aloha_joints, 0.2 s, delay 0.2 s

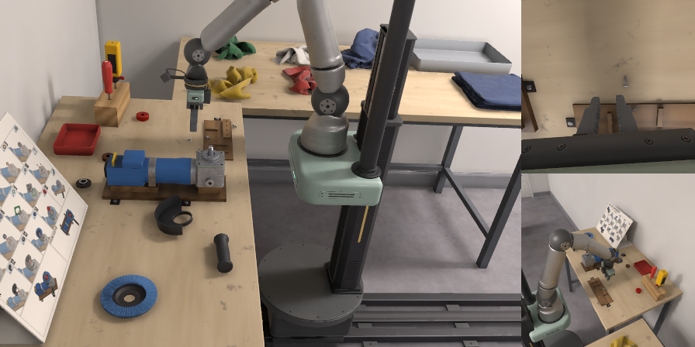R joints 17 14 23 121 0 44 4, 453 48 69, 3 10 -99, 2 -99 -10, 22. Torso joints 452. Camera 418 1464 847, -11 -83 -55, -99 7 8
[0.303, 0.241, 0.409, 2.116, 0.006, 0.760, 0.068, 0.20, 0.452]

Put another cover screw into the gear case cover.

[0.294, 0.208, 0.375, 2.206, -0.122, 0.606, 0.050, 0.20, 0.452]
